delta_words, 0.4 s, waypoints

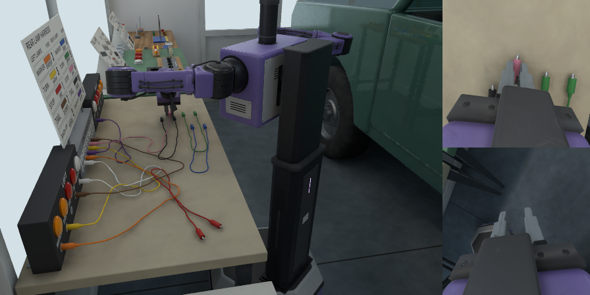R 145 508 1840, -33 91 27, 64 0 77, 30. L -226 608 1505, -8 87 50, 99 0 15, 12. Base. Camera 626, 0 46 89, 100 0 0

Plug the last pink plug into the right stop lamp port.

L left 4 up 13 away 1 ccw 1 close 12 B500500500
